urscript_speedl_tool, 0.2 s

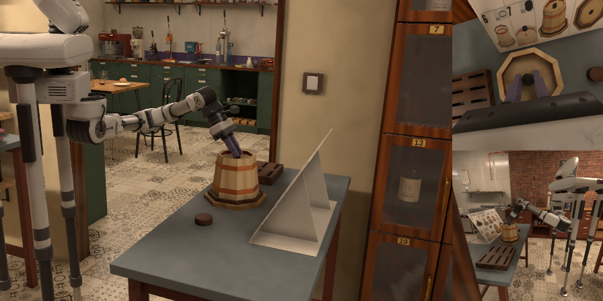R 50 418 1436, 53 82 -21, -37 0 -93, 24. Base. Camera 587, 1 27 96, 100 -3 0

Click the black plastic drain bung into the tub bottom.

speedl(in_tool([0.000, 0.000, 0.000, 0.00, 0.00, 0.00]), a=5)
rq_move(150)
set_base([0.000, 0.000, 0.00])
